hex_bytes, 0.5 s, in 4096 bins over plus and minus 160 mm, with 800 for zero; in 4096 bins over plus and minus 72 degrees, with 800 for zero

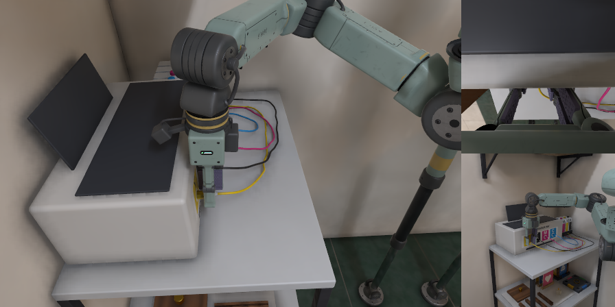R -57 405 392, -7 100 0, 0 0 100, 32. Camera 479, -3 63 77, 100 5 0

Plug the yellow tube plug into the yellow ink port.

6E48035EC8008008006B0
